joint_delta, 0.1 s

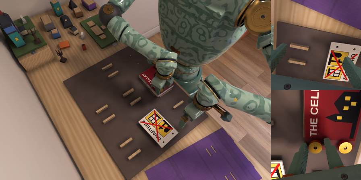R joints 83 -2 -104 98 102 -95 33, 325 80 55, 0 0 -100, -98 -18 0, 32. L joints 46 62 -45 131 116 -127 7, 362 280 136, 0 -1 -100, 99 -11 0, 110. Torso joints 314. Base. Camera 717 342 823, -34 -38 -86, -74 67 0

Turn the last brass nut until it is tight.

R479503519499495470226501 L500500500500500500500500 B500500500
